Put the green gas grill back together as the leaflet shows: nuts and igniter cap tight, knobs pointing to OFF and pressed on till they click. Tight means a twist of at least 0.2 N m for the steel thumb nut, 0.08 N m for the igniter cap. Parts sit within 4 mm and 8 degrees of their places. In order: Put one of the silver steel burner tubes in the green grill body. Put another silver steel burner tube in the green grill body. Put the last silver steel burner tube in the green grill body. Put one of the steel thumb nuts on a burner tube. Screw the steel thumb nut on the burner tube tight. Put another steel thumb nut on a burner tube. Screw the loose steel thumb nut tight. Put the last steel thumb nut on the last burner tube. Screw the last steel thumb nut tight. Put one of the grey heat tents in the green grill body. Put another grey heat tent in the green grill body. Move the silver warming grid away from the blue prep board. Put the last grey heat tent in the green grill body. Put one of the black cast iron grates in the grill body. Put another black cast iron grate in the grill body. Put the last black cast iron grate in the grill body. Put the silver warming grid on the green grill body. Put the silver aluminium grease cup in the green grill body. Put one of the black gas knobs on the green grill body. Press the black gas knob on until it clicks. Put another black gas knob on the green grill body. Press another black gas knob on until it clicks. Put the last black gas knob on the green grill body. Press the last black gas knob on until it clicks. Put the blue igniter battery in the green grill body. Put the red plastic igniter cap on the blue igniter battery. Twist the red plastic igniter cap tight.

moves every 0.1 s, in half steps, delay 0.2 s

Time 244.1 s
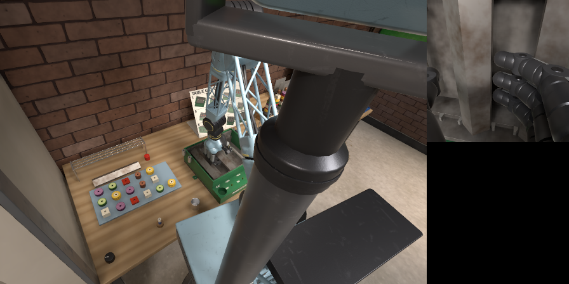C542 R522716457514599510421517442075t500405672i530503672m500503672r470504673e518538413

Rt500508502
Rt500505501
hold
hold
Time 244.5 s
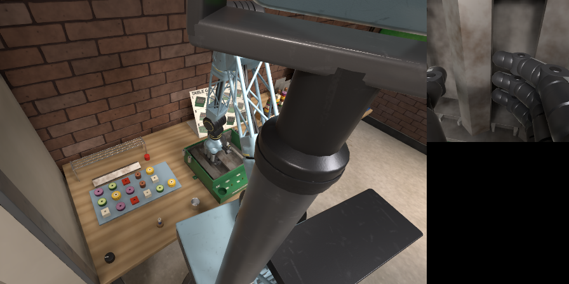C542 R522716457513599510421516441064t500415675i530502672m500502672r470502672e519538413

R500474500
R500446500
R500428500
R500432500
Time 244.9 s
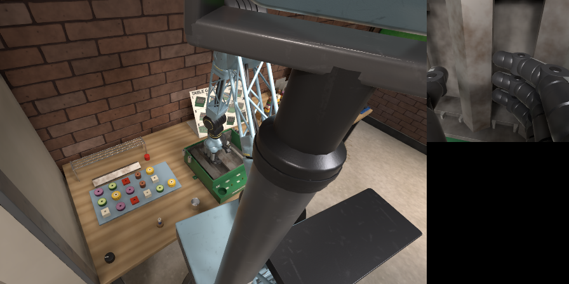C542 R522712457513599510421517441062t500416676i530502672m500502672r470502672e520537412

R500458500
R500484500
hold
hold
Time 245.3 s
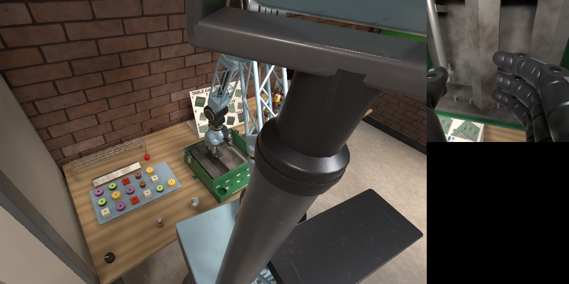C542 R522701457513599510421517441062t500416676i530502672m500502672r470502672e527528404

Rt500511501i500511505m500511505r500511505
Rt500521504i500509503m500509503r500509503
Rt500521504i500511505m500511505r500511505
Rt500522502i500511504m500511504r500511504
